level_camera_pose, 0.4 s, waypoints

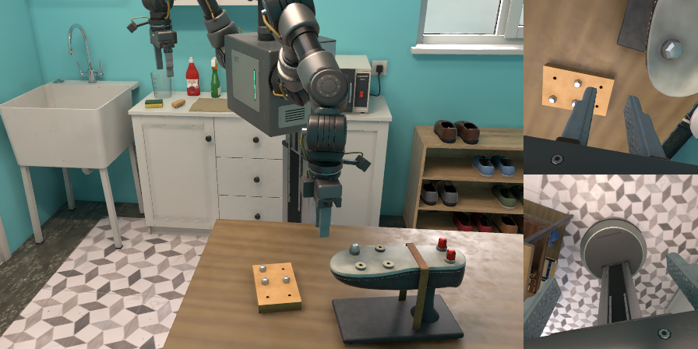R -311 328 1517, 0 100 0, -44 0 90, 110. L 119 523 870, 0 100 0, 9 0 -100, 30. Camera 726, -1 42 91, 100 1 0
R422582629500600500456500590110 L530631468500600500509500400030

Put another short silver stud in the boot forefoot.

L518639476500600500583500444030
